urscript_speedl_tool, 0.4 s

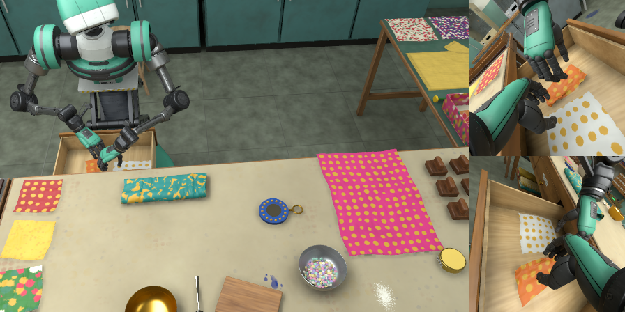R -599 1468 1321, 0 100 1, 84 0 -54, 41, tips 15 19 124, 21 75 125, 4 75 125, -13 76 122, -27 77 109. L -520 1472 1244, -1 100 0, 100 1 10, 40, tips 15 -19 124, 21 -74 125, 4 -75 125, -13 -75 121, -27 -77 110. Base. Camera 2270, 1 75 66, 100 -1 0

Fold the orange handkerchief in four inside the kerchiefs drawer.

speedl(in_tool([-0.039, -0.005, -0.004, -0.01, 0.00, 0.69]), a=5) # right
rq_move(146) # right
set_thumb([0.000, 0.000, 0.000]) # right
set_index([0.000, 0.000, 0.000]) # right
set_middle([0.000, 0.000, 0.000]) # right
set_ring([0.000, 0.000, 0.000]) # right
set_little([0.000, 0.000, 0.000]) # right
speedl(in_tool([0.009, 0.060, -0.037, 0.00, 0.00, 0.00]), a=5) # left
rq_move(148) # left
set_thumb([0.000, 0.000, 0.000]) # left
set_index([0.000, 0.000, 0.000]) # left
set_middle([0.000, 0.000, 0.000]) # left
set_ring([0.000, 0.000, 0.000]) # left
set_little([0.000, 0.000, 0.000]) # left
set_base([0.000, 0.000, 0.000])
